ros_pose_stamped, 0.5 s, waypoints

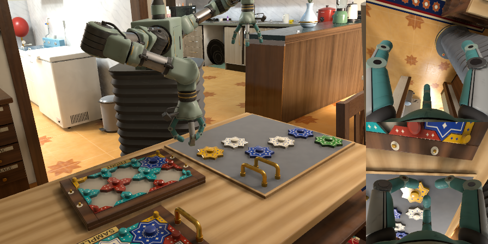R 222 -509 64, -1 0 -100, -34 94 0, 36, tips 0 -26 133, 23 13 133, -23 13 133. L 421 243 299, 0 0 -100, 0 -100 0, 142, tips 0 82 147, 71 -41 147, -71 -41 147. Base. Camera 395 -1505 507, -18 92 -34, 98 17 -6
right_pose: {position: {x: 0.2221, y: -0.5092, z: 0.0639}, orientation: {x: 0.174, y: -0.985, z: 0.001, w: 0.003}}
right_gripper: {position: 0.0363}
right_thumb: {thumb_x: 0.0000, thumb_y: -0.0263, thumb_z: 0.1328}
right_index: {index_x: 0.0228, index_y: 0.0127, index_z: 0.1327}
right_middle: {middle_x: -0.0227, middle_y: 0.0128, middle_z: 0.1326}
left_pose: {position: {x: 0.4206, y: 0.2426, z: 0.2985}, orientation: {x: -1.000, y: -0.001, z: 0.001, w: 0.000}}
left_gripper: {position: 0.1421}
left_thumb: {thumb_x: 0.0000, thumb_y: 0.0820, thumb_z: 0.1466}
left_index: {index_x: 0.0711, index_y: -0.0410, index_z: 0.1465}
left_middle: {middle_x: -0.0711, middle_y: -0.0410, middle_z: 0.1465}
base: {forward: 0.0000, left: 0.0000, turn_left: 0.000}

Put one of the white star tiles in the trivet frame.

right_pose: {position: {x: 0.3698, y: -0.4028, z: 0.0530}, orientation: {x: 0.150, y: -0.989, z: -0.001, w: 0.002}}
right_index: {index_x: 0.0231, index_y: 0.0130, index_z: 0.1329}
right_middle: {middle_x: -0.0225, middle_y: 0.0127, middle_z: 0.1329}
left_pose: {position: {x: 0.4199, y: 0.2431, z: 0.2989}, orientation: {x: -1.000, y: -0.001, z: 0.001, w: 0.000}}
base: {forward: 0.0001, left: 0.0001, turn_left: 0.000}
